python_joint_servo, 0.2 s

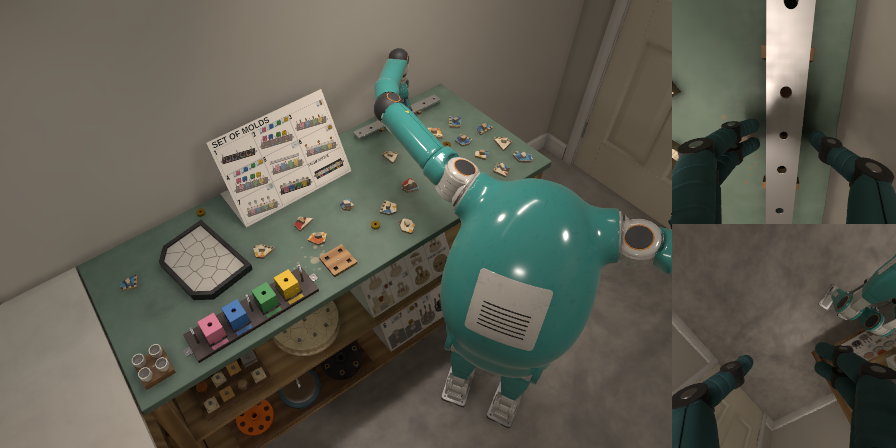R joints -38 91 86 134 -69 99 100, 287 -390 109, 0 -1 -100, -51 86 0, 67, tips 0 -43 145, 12 42 147, -12 42 147. L joints 110 91 -91 56 -72 84 46, 540 596 30, 0 -1 -100, 53 85 0, 54, tips 0 36 145, 12 -35 147, -12 -34 147. Torso joints 353. Base. Camera -994 -16 1354, 55 34 -76, 45 -89 -7
right.servo_j([-0.662, 1.596, 1.508, 2.337, -1.203, 1.730, 1.752])
right.gripper.move(0.067)
right.move_thumb(0.000, -0.043, 0.145)
right.move_index(0.012, 0.042, 0.147)
right.move_middle(-0.012, 0.042, 0.147)
left.servo_j([1.915, 1.587, -1.588, 0.983, -1.249, 1.461, 0.809])
left.gripper.move(0.054)
left.move_thumb(0.000, 0.036, 0.145)
left.move_index(0.012, -0.035, 0.147)
left.move_middle(-0.012, -0.034, 0.147)
torso.move(0.353)
base.move(0.000, 0.000, 0.000)

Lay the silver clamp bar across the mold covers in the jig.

right.gripper.move(0.068)
left.servo_j([1.895, 1.585, -1.590, 0.989, -1.243, 1.438, 0.812])
left.move_middle(-0.012, -0.035, 0.147)
